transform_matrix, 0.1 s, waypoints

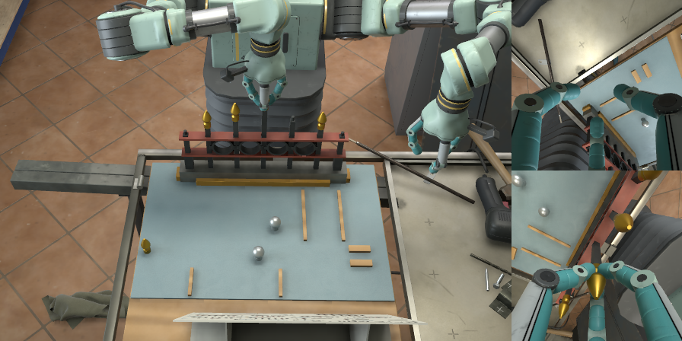R 337 5 290, -1 -1 -100, -100 -3 1, 7, tips 0 -11 145, 8 5 145, -12 7 145. L 467 361 274, 0 0 -100, 100 -4 0, 46, tips 0 31 147, 27 -15 147, -27 -15 146. Base. Camera 1276 20 1186, -64 -2 -77, -4 100 0
right matrix: 0.026 -1.000 -0.006 0.337 -1.000 -0.026 -0.009 0.005 0.009 0.007 -1.000 0.290; gripper: 0.007; thumb: 0.000 -0.011 0.145; index: 0.008 0.005 0.145; middle: -0.012 0.007 0.145
left matrix: 0.043 0.999 -0.002 0.467 0.999 -0.043 -0.003 0.361 -0.003 -0.002 -1.000 0.274; gripper: 0.046; thumb: 0.000 0.031 0.147; index: 0.027 -0.015 0.147; middle: -0.027 -0.015 0.146
base: 0.000 0.000 0.000

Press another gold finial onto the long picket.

right matrix: 0.017 -1.000 0.001 0.337 -1.000 -0.017 0.000 0.005 0.000 -0.001 -1.000 0.288; gripper: 0.023; thumb: 0.000 0.013 0.129; index: -0.021 -0.012 0.119; middle: 0.018 -0.010 0.121
left matrix: 0.041 0.999 -0.002 0.466 0.999 -0.041 -0.002 0.361 -0.002 -0.002 -1.000 0.274
base: 0.001 0.000 0.000
